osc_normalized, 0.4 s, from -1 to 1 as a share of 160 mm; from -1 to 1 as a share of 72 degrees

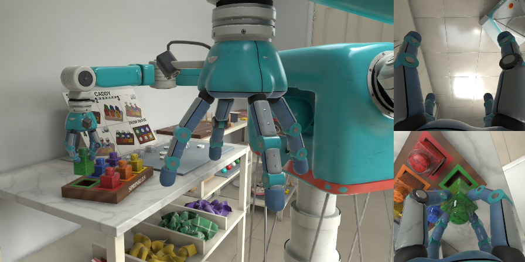R 600 -219 110, 0 0 -100, 86 -51 0, 35, tips 0 -25 121, 25 0 121, 0 24 121, -24 0 122. L 394 371 240, 0 0 -100, 0 -100 0, 126, tips 0 73 123, 73 0 123, 0 -73 123, -73 0 123. Base. Camera 515 646 335, -27 -95 -18, -96 27 1

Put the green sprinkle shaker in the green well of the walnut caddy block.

[-0.006, -0.002, -0.038, 0.000, 0.000, 0.000, 0.67, 0.000, 0.000, 0.000, 0.000, 0.000, 0.006, 0.000, 0.000, 0.000, 0.000, 0.000, 0.000, 0.000, 0.000, 0.000, 0.000, 0.000, 0.000, -1.00, 0.000, 0.000, 0.000, 0.000, 0.000, 0.000, 0.000, 0.000, 0.000, 0.000, 0.000, 0.000, 0.000, 0.000, 0.000]
